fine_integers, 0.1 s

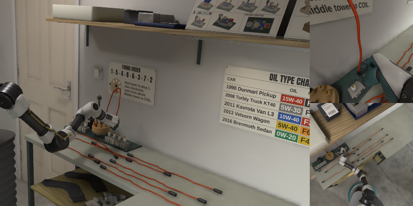R 595 -523 921, 66 3 -75, 5 -100 0, 3, tips 17 33 125, 16 58 126, 7 45 62, -10 43 55, -22 42 51. Base. Camera -1340 -1064 1595, 96 15 -25, 17 -98 6
59475,-52254,92102,-29210,-690,-11040,333,1732,3336,12473,1567,5805,12597,678,4533,6190,-1019,4339,5549,-2220,4162,5059,0,0,0

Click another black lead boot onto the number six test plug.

59381,-52388,91924,-29645,-864,-11010,0,1782,5195,11852,1872,3995,11892,674,4538,6185,-1041,4280,5602,-2186,4160,5063,20,13,0
